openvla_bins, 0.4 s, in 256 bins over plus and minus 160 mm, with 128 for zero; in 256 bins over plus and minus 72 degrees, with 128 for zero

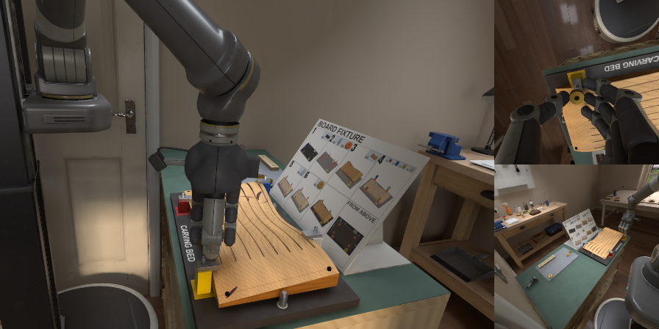R -59 129 503, -9 94 31, -6 -32 95, 24, tips 0 -24 176, 30 19 178, 0 23 179, -30 20 178. Base. Camera 407, 9 -94 -32

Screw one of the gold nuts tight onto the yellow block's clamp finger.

117 133 129 128 128 128 16 128 128 128 128 128 128 128 128 128 128 128 128 128 128 128
